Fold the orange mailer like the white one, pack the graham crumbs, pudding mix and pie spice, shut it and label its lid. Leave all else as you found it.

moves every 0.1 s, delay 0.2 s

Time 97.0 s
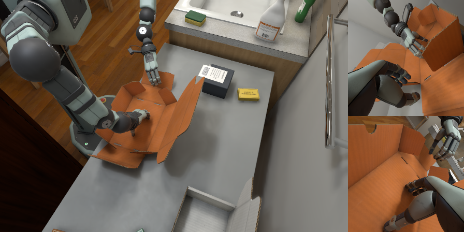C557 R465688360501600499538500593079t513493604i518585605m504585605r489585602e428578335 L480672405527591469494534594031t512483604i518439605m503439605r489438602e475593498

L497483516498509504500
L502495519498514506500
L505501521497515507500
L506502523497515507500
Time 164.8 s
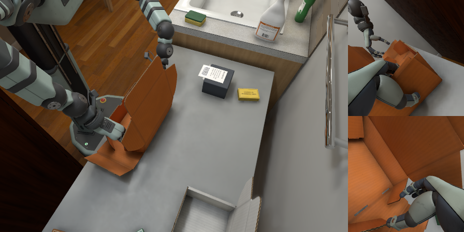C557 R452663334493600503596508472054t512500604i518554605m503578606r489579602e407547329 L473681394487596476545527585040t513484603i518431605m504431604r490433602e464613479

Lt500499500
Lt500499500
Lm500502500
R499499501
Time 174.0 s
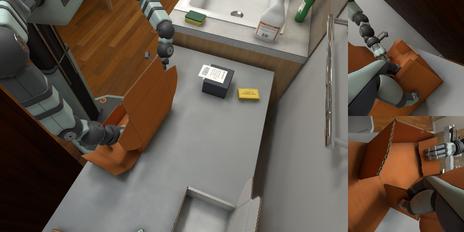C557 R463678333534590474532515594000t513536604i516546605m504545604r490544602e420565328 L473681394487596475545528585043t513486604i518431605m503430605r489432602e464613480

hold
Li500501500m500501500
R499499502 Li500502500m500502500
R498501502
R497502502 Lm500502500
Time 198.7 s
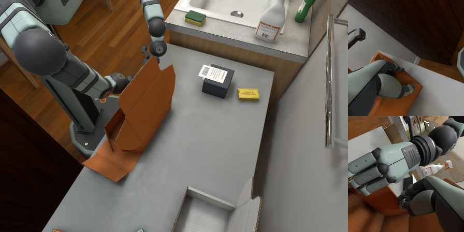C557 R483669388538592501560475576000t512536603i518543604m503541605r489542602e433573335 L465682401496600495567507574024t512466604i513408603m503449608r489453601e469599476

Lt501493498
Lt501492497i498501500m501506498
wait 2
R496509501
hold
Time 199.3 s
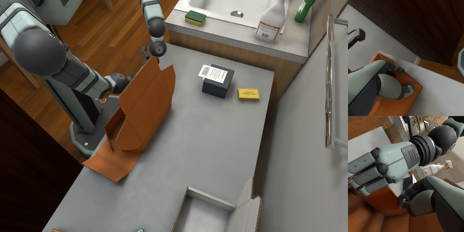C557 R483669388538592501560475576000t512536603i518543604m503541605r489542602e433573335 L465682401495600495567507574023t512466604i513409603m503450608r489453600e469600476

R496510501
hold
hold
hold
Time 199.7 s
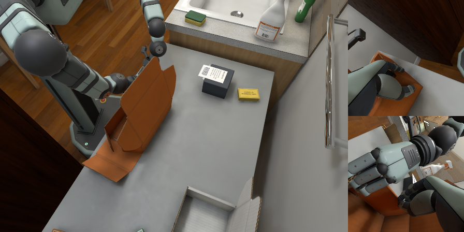C557 R483669388538592501560474576000t512536603i518542604m503541605r489542602e434573335 L465682401496600495567507574023t512466604i513409603m503450608r489453600e469600476

R495505500
R495500500
R497495501499499501500
R499489501
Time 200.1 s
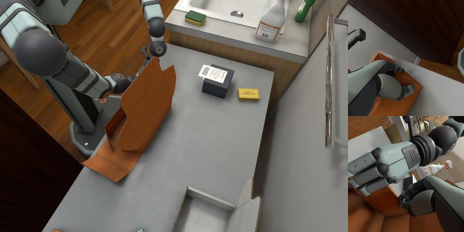C557 R482669388537593500560476576000t512536603i519544604m503541605r489542602e433572335 L465682401495600495567507574023t512465604i513409603m503450608r489453600e469600476

R496487499 Lt500492497m500504499
R494486496
R496491497i499499500
Lt500491497
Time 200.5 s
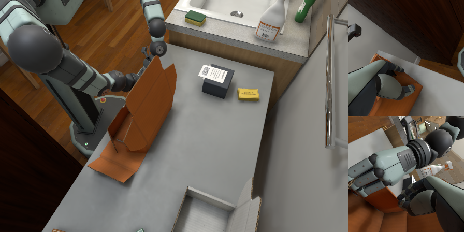C557 R481665387537593500559476577000t512537603i519545605m503541605r489542602e430568333 L465682401496600495567507574023t512465603i512409603m502450608r489454600e469599476

hold
hold
Rt499503500 L499500501t500503500m500498500r500498500
Ri500498500 Lt501502499
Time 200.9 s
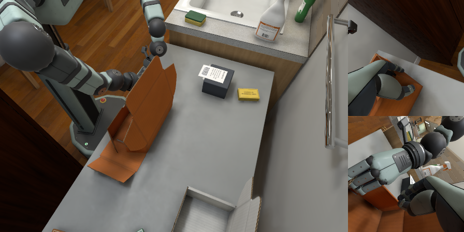C557 R481663387537593500559476577000t512537603i518545605m503541605r489542602e430567333 L465682401495600495567507574023t512465604i512409603m502450608r489453600e469599476

R499499501 Lt502502499m501498500r501498500
Ri500498499 Lt502502499m501498500r501498500
Lt501503500m501498500r501498500
Lt499506501i499500500m500498500r501498500
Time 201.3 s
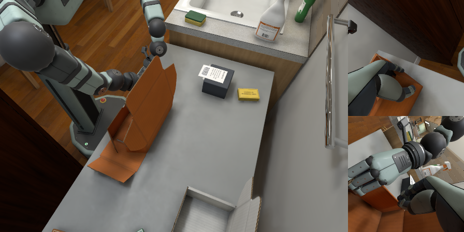C557 R481663387537593500559476577000t512537604i518545606m503542605r489542602e430567333 L465682401496600495567507574027t514467603i512409603m503447608r490451600e469600476

Lt498506501i499500500m500498500r500498500
Lt498504500i500501500m499498499r499498500
Lr499498500
Ri499498499 Lm499498500r500498500
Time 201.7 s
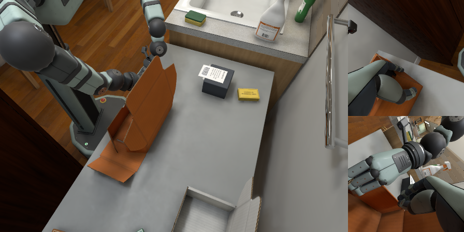C557 R481663387537593500559476577000t512537604i519545605m503542605r489542602e430567333 L465682401495600495567507574034t512473603i512408603m502445608r490448600e469600476

Lm499496500r500498500
Lm500495501r500498499
Lm501495501r500498499
Lm501495501r500498499
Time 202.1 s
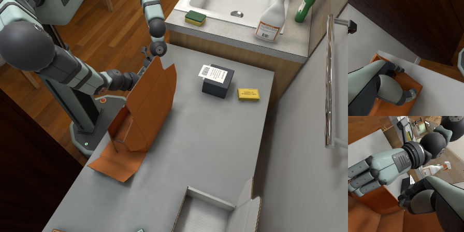C557 R481663387537593500559476577000t512537604i518545605m503542605r489542602e430567333 L465682401495600495567507574036t512474603i513410603m501440608r490445600e469600476

Rt499503499 Lm501495501r499498499
Ri500497499 Lr499498500
Li499500500r499497500
Lm501499499r500496501
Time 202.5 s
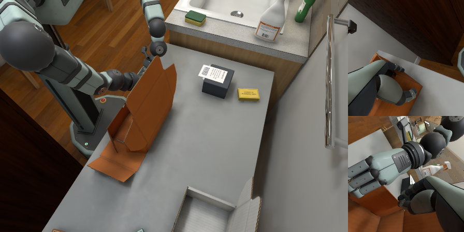C557 R481663387537593500559476577000t511537604i518545605m503542605r489542602e430567333 L465682401495600495567507574039t512474603i513409603m501435609r489442599e469600476

Lm501500499r500496501
Lm501501500
R493498492500499500500t499501500i499499500m500501500r500502500 Lr501500500
R484496475500497500500t499493501i500505501m500507501r500507500 Lr500501500
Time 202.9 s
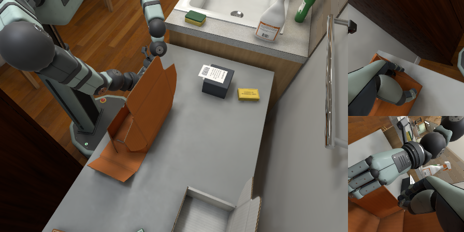C557 R481663387537593500559476577000t511537604i518544605m503542605r489542602e430567333 L465682401496600495567507574040t512474603i513408602m502435609r488438600e469600476

R478495464499495500500t499484501i500511501m500515502r500513500e467492483 L498499501
R478496463497493500500t499482500i500512500m500514500r500515500e470489487
R480498465493491501500i500510500m501510499r500510500e480486494 Li499500500
R484500467489489502500t501494500r500505500 L500499502
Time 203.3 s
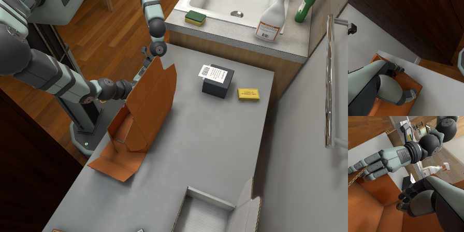C557 R472662371537593501552479583020t510523604i518555606m503556606r489556602e417563327 L464682401496600495567507574039t512474603i513409603m502435609r489439600e469600476

R486500467487487502500r500502500
R485501468487487502500m500501500
R485501468487488502500
R485501468487488502500t501501500
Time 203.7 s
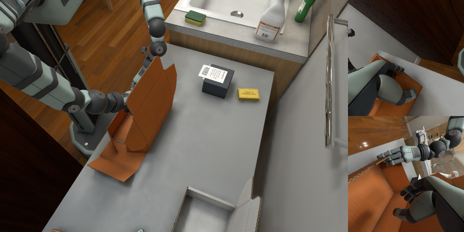C557 R465662355535593490535497594027t511519605i518559606m504559605r489559602e415555328 L465682401495600495567507574040t512474603i513408602m502435609r489439600e469600476

R484501468488488502500
R485501467487487502500t501501500 Li499501500
R487504469488488502500
R492509473490490501500
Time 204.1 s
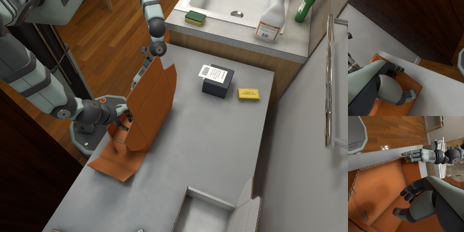C557 R460663342536591480519514597026t512520605i518559606m504559605r489559602e417550331 L465682401496600495567507574039t512474603i513408603m502435609r489439600e469600476

R500517479493493501500 Li499500500m500501500
R509525487
R511529493499500500500e508531494
R509526497e506529495
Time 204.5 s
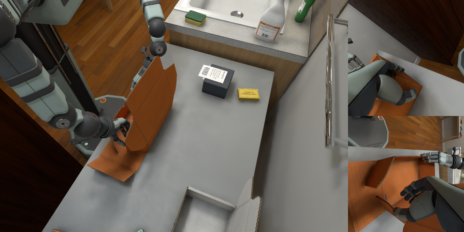C557 R460671332537590475508524597026t512520605i518559606m504559605r489559602e421556331 L465682401496600495567507574039t512474603i513408603m501435609r489439600e469600476

R505518499
hold
hold
hold
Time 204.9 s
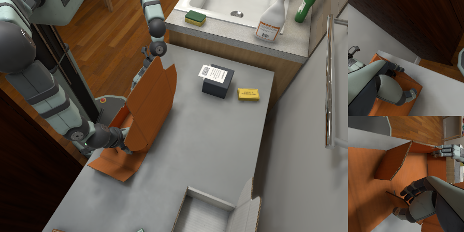C557 R463679330537589474509524597026t512520605i518559606m504559605r489559602e423564329 L465682401496600495567507574039t512474603i513409603m501436609r489439600e469600477

R500499501
hold
R499499501
Rt500504500i500495500m500497500r500496500
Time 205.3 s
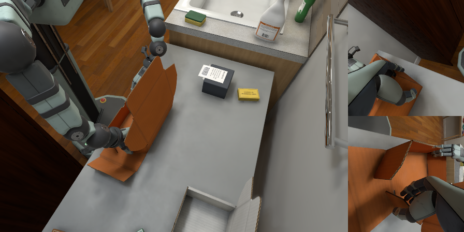C557 R463679330537589474509524597026t512520605i518559606m504559605r489559602e423564329 L465682401496600495567507574039t512474603i513409603m501436609r489439600e469600477

Rt500505500i500493500m500495500r500494500
Rt500505500i500493500m500495500
Rt500505500i500493500m500495500r500494500
Rt500505500i500493500m500495500r500494500
Rt500505500i500493499m500495500r500494500
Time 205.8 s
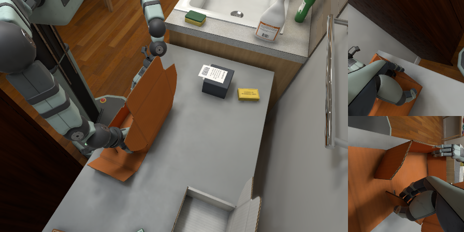C557 R463679330537589474509524597014t512525605i518551606m504553605r489553602e423564329 L465682401496600495567507574039t512474603i513409603m501436609r489439600e469600477

Rt500505500i500493499m500495500r500494500 Lm501501499
Rt500505500m500495500r500494500
Rt500502500m500495500r500495500
Rt500500499i499500500m500495500
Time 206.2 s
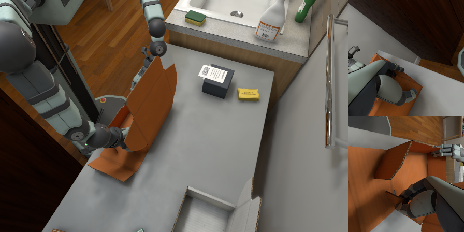C557 R463679330537589474509524597004t512530605i518544606m504548605r489546603e423564329 L465682401496600495567507574039t512474603i513409603m501436609r489439600e469600477

Rt501512495i499493497m500498498r500496499
Rt503524490i498487494m500496497
Rt504531484i498482491m500494495r501495498
Rt504529485r501494497
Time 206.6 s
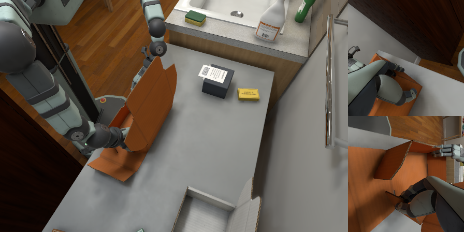C557 R463679331537589474509524597000t512532604i517543605m503544604r489542603e423564329 L465682401495600495567507574039t512474603i513409603m501436609r489439600e469600477

Rm501494497
hold
Rm501495498
hold
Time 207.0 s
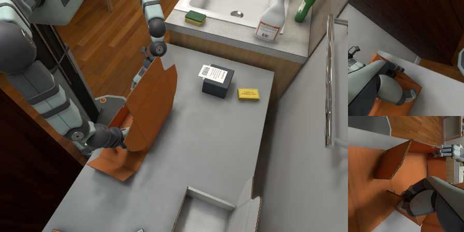C557 R463679331537590475508524597000t513533604i518544605m504543604r489541602e423564329 L465682401496600495567507574039t512474603i513408603m501436609r489439600e469600476

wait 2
R499500501499501499500
R499501501499501498500
R498502502499501498500
R498504502499502498500
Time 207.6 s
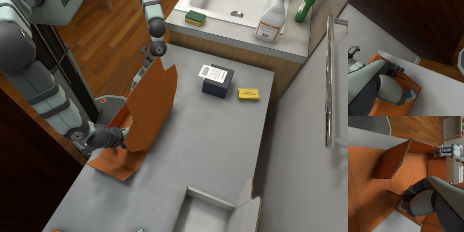C557 R463679331537589474509524597000t513533604i518544605m504543604r489541602e423565329 L465682401496600495567507574039t512474603i513408603m501436609r489439600e469600476

R498505501499502498500t502528486r502495498 Lm500501500
R499504500499502497500
R499505500499502497500
R499506500499502498500
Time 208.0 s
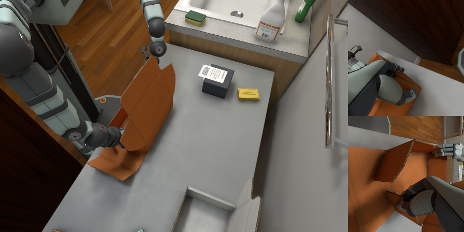C557 R463680331541587473512524596000t513533604i518543605m504543604r489541602e422566328 L465682401496600495567507574039t512474603i513408603m501436609r489439600e469600476

R499505500500502499500
Rt502529485m500497498
hold
hold
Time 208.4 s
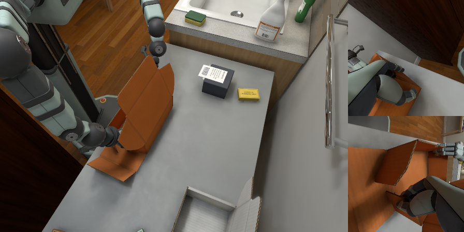C557 R462681332543586472515524596000t513532604i518543605m504543603r490541602e420567327 L465682401496600495567507574039t512474603i513408603m500436609r489439600e469600476

L501499500
L502498499
L503498499
L503498499
Ri498482491m500498500 L502499499
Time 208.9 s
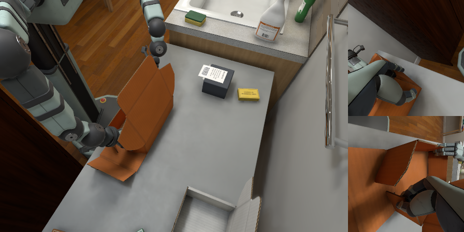C557 R463681332543586472515524596000t513532604i518543605m504543603r490541602e421567327 L465681401496600495567507574039t512474603i513409603m501436609r489439600e469599475

hold
hold
Lt499497501m503494498r501506502
Lt500489500m503501498r500508500
Lm502510499r500512496
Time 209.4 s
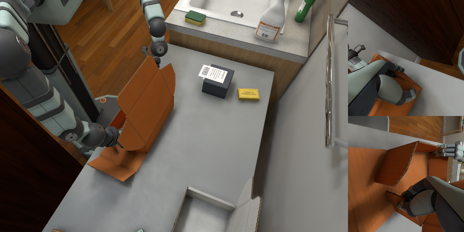C557 R463681332543586472515524596000t513532604i517543605m504543604r490540602e421567327 L466681401496600495567507574038t511473603i514409603m502435608r489441602e469599475

Lt501493500i499500500m501512496r500512496
Lt501493499m502512496r501511495
Lt502488496m502512495r502511495
Lt503486495m502511495r502510494
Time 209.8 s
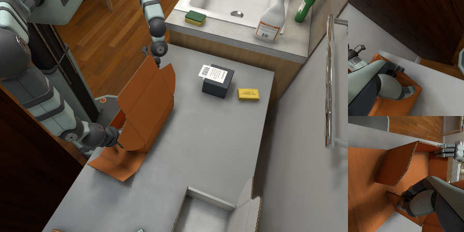C557 R463681332543586472515524596000t512532604i517543605m504543604r490541602e420567327 L466681400496600495567507574028t512467604i514408603m503445605r488451599e469599475

Lm501511494r502510494
Lt502486495m501511494r502510494
hold
hold
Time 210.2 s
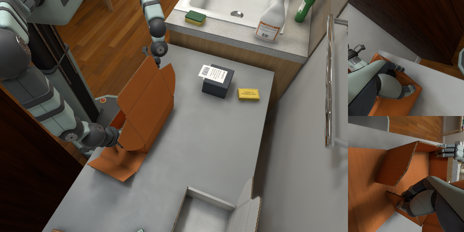C557 R463681332543586472515524596000t512532604i517543605m504543604r490541602e420567327 L466681400495600495567507574025t513466604i515408603m504450603r491454597e468599475

hold
Lt499495497i503507502
Lt499494497i503508502
Lt498493497i502505502
Lt499489496i500499500
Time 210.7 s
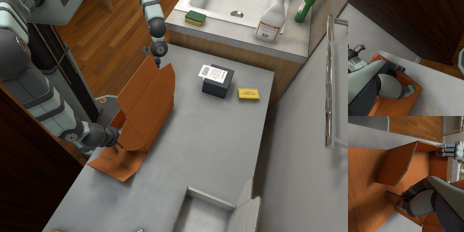C557 R463681331543586472515524596000t512532604i517543605m504543604r490541602e420567327 L466681400495600495567507574022t513468604i518415605m505451603r491455596e468599475

Lt499485494
Lt499482493
Lt499479491i500500499
hold
hold
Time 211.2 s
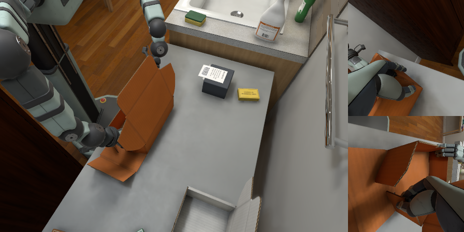C557 R463681332543586472515524596000t512532604i517543605m504543604r490541602e420567327 L466681400495600495567507574022t513466604i518412604m505451603r491455596e468599475

Lt496496499i500501500
Lt496495498i501503500
Lt496493498i501504501
Ri498481490m500499500 Lt497488496i501504501
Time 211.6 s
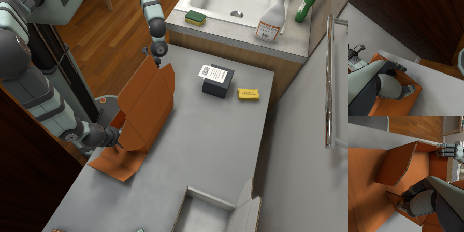C557 R463681332543586472515524596000t512532604i517543605m504543604r490541602e420567327 L466681400495600495567507574022t512467604i519414604m505451603r491455596e468599475

L500501502501500499500t497485494
L500502501503500498500i501503500
L499502500504501497500
L499502500505501497500
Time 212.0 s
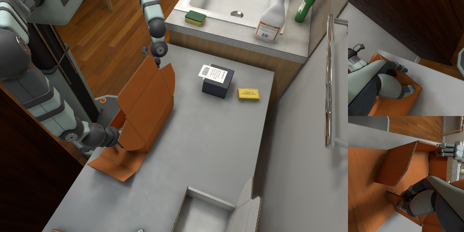C557 R463681332543586472515524596000t513532604i518543605m504543604r490541602e420567327 L466682400496600498566505575019t512466604i520418605m505451603r491455596e468599473

Rt502529485i497482490 L499502500505500497500
L499502500504500497500
L499503500504500497500
L499504500505500497500
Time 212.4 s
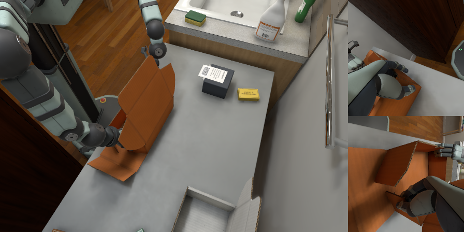C557 R463680332543586472515524596000t512532604i518542605m504543604r490541602e421567327 L466682400499600504567498575018t512466604i521420604m505451603r491455596e467597470

L499505500506501497500
L499506500505501497500
Lt496495498i500501500
L499505501502500498500t496492496i500503500
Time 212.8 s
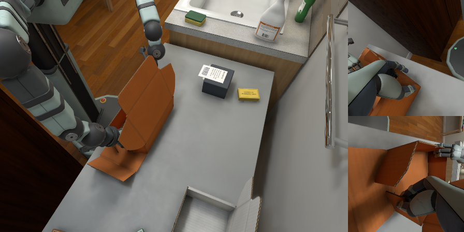C557 R463680332543586472515524596000t512532604i518542605m504543604r490541602e421567327 L466682400502599511567491574019t512467604i521420604m505451602r491456595e465596465

L499505501t496489495i501504500
Lt496487494
Rt501522490i498487494m500499500r501496498 Lt496483493i501502500
Rt500508497i499495498r500499499 L499505500t496479491
Rt500499500i501500500m500501500r500501500 L498505499
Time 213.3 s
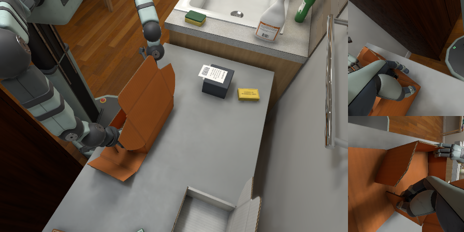C557 R463681332543586472515524596000t512532604i518543605m504543604r490541602e421567327 L466682400502599511566490574017t512468604i522423604m505452602r491457595e465596465

R499503499i501501500 L498505499
R499500499m500501500r500501500
Rt501500500i500501500m500502500r500501500 Lt494491497
R499498501t501498500i500503500m500503500r500503500 Lt495487496
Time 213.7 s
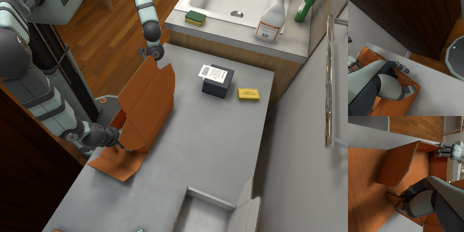C557 R463681331542586472515524596001t512530605i518544605m504544605r490542602e421567327 L466682400502599512566490574017t512468604i523424604m505452602r491457595e465596465

R495493502t500494499i500511500m500507500r500507500 Lt495483494
R491487503t500495500i500508500 Lt496479491r500506496
R491482506503503499500t500497500m500505501r500508500 Lt496477490
R491479509507506498500t500500501i499501500 Lt495477490r500507496
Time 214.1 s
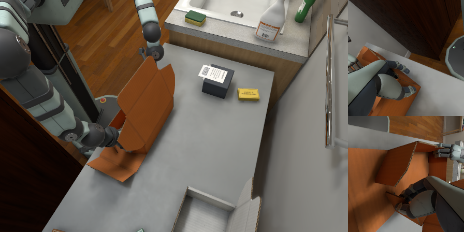C557 R461679331542586472515524596010t513526604i518550605m504549605r490547602e419564327 L466683399502599512566489574017t512469605i523424604m505453602r491458594e465596465

R493477512510510497500t500501500
R496477516513513497500
R503481524516512498500e481498494
R510487531517511498500e484506493
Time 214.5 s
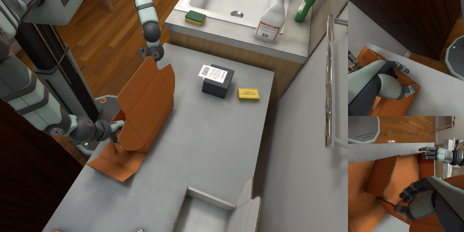C557 R458670336542588477527512596015t512525605i518553605m504552605r490553602e411558326 L466682399503599512566489574017t512468605i523424604m505453602r491457595e465596465

R516492535517510498500
R520494538517510498500
R521495540517510498500
R521496540517509498500
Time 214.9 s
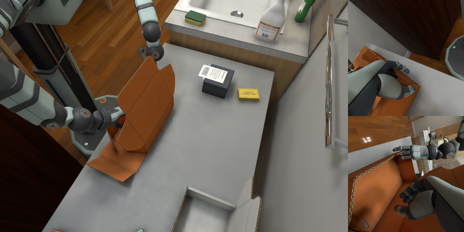C557 R463665350541591493543487590014t512526604i517553605m504552605r490553602e407563323 L466682399503599512566489574017t512468605i523424604m505452602r491457595e465596465

R520497539515508498500
R521497539512507499500
R522499540507504499500
R523500540
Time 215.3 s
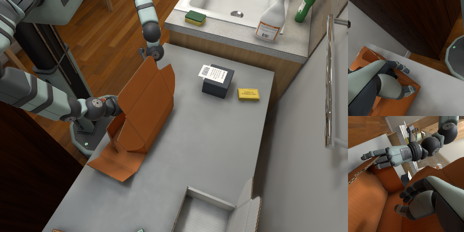C557 R473663368544589509554466577014t512526604i517553605m504552605r490553602e410572323 L466682399503599512566489574017t512468605i523424604m505452602r491457595e465596465

R523505538
R520509532
R511507519
R503502506
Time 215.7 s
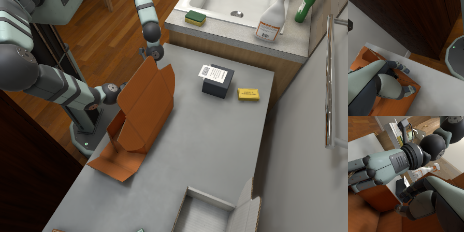C557 R483665385544589512555462574014t512526604i517553605m504552605r490553602e426577329 L466682399503599512566489574017t512468605i523424604m505452602r491457595e465596464

hold
hold
hold
hold
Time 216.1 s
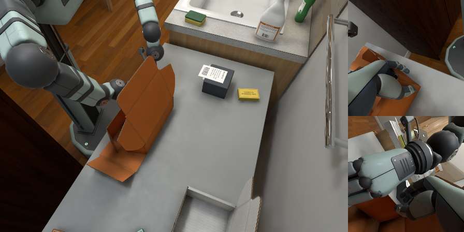C557 R485666388545589512555462574014t512526604i517553605m504552605r490553602e428578330 L466682399503599512566489574017t512468605i523424604m505452602r491457595e465596464

R499500500t500503500i500496500m500496500r500497500
R499501500t500505500i500495500m500495500r500495500
Ri500495500m500494500r500495500
R499501500t500504500i500494500m500494500r500495500
R498501500t500504500i500494500m500494500r500495500
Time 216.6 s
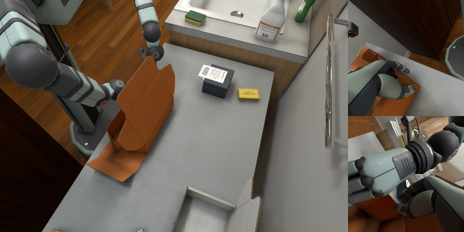C557 R485667388545589512555462574006t513529604i517549606m504548606r490549602e428578330 L466682399503599512566489574017t512468605i523424604m505452602r491457595e465596464

R498502500t500504500i500494499r500495500
R499504500t500504500i500496499r500496500
R500505500i500499500
R499506500t501508497i500495498m500497498
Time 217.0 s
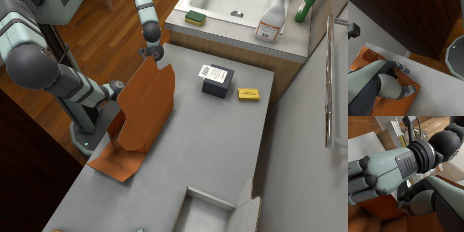C557 R485668388545589512555462574000t513533605i518543605m504542606r489543602e428579331 L466682399503599512566489574017t512468605i523424604m505452602r491457595e465596464

R499507500t501510496i499492497m500496498r500496500
R498510500500500501500t500503499i500496499m500498499r500496500
R498513499
hold
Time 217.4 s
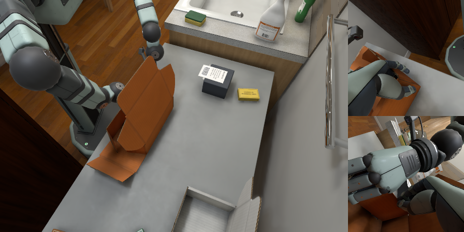C557 R485669388546588513555460574000t512535604i517542605m503541605r489540603e428580331 L466682399503599512566489574017t512468605i523424604m505452602r491457595e465596464

R498513499
hold
hold
hold
